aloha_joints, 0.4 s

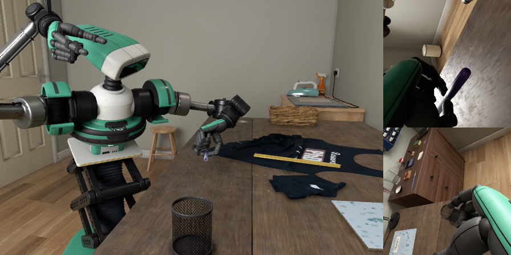R joints 114 58 -32 123 -105 97 -44, 516 -170 1161, 58 76 -31, 68 -65 -32, 58, tips 15 -3 125, 16 96 126, 6 43 75, -10 40 67, -22 39 59. L joints 73 73 -44 113 127 -74 -108, 499 185 812, 43 -39 -81, 64 77 -4, 1, tips 17 -35 106, 19 -57 107, 7 -45 63, -10 -42 56, -22 -41 51. Torso joints 75. Camera 1253 -369 1114, -82 54 -21, 55 83 0
[1.272, 1.274, -0.761, 1.971, 2.213, -1.297, -1.890, 0.01, 0.017, -0.035, 0.106, 0.019, -0.057, 0.107, 0.007, -0.045, 0.063, -0.010, -0.042, 0.056, -0.022, -0.041, 0.051, 1.989, 1.010, -0.553, 2.141, -1.831, 1.686, -0.766, 0.61, 0.015, -0.003, 0.125, 0.016, 0.096, 0.126, 0.006, 0.043, 0.075, -0.010, 0.040, 0.067, -0.022, 0.039, 0.059, 0.075]

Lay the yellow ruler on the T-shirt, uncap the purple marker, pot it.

[1.378, 1.246, -0.818, 1.931, 2.277, -1.242, -1.447, 0.00, 0.019, -0.042, 0.102, 0.020, -0.050, 0.103, 0.007, -0.045, 0.063, -0.011, -0.042, 0.056, -0.021, -0.040, 0.051, 2.020, 0.896, -0.701, 2.130, -1.939, 1.698, -0.929, 0.33, 0.016, 0.015, 0.109, 0.016, 0.076, 0.108, 0.006, 0.043, 0.075, -0.010, 0.039, 0.066, -0.021, 0.039, 0.059, 0.074]
